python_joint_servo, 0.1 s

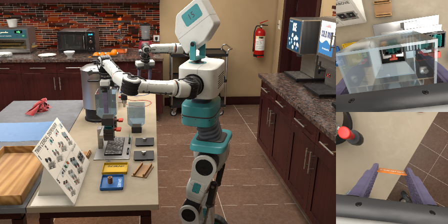R joints 114 51 -109 85 -87 90 -101, 546 -367 1064, 14 -15 -98, -74 -67 0, 63. L joints 101 45 -86 86 97 -103 64, 509 260 1080, 0 0 -100, 36 -93 0, 110. Torso joints 398. Base. Camera -427 1995 1713, 30 -90 -32, -95 -32 0
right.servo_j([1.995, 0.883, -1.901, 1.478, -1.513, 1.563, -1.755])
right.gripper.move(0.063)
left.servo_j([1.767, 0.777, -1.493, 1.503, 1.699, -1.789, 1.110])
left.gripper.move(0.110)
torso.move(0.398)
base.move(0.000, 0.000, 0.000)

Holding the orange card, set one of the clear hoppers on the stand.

right.servo_j([1.995, 0.883, -1.901, 1.479, -1.513, 1.563, -1.755])
right.gripper.move(0.057)
left.servo_j([1.767, 0.778, -1.493, 1.503, 1.699, -1.789, 1.109])
left.gripper.move(0.102)
